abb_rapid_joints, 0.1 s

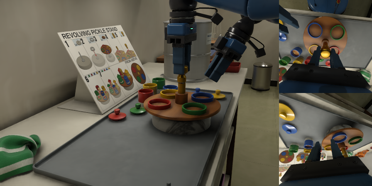R joints -8 -21 113 12 -63 -24, 402 -125 124, 45 26 -85, -50 87 0, 35. L joints -29 14 89 0 -104 24, 466 0 169, -1 0 -100, 9 100 0, 33. Torso joints 830. Base. Camera 272 687 324, 41 -86 -30, -91 -42 -3
T_ROB_R: MoveAbsJ [-8.4,-20.8,112.6,12.4,-62.8,-24.2], vmax, fine, tool0;
T_ROB_R: g_MoveTo 35.2;
T_ROB_L: MoveAbsJ [-29.1,14.4,89.5,0.0,-104.2,23.7], vmax, fine, tool0;
T_ROB_L: g_MoveTo 32.6;
Set_torso [830.0];
Set_base [0.0,0.0,0.0];

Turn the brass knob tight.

T_ROB_R: MoveAbsJ [-8.5,-20.8,112.6,12.4,-62.8,-24.1], vmax, fine, tool0;
T_ROB_L: MoveAbsJ [-29.0,14.2,89.6,0.2,-103.9,-5.8], vmax, fine, tool0;
T_ROB_L: g_MoveTo 22.6;
Set_base [0.2,0.0,0.0];
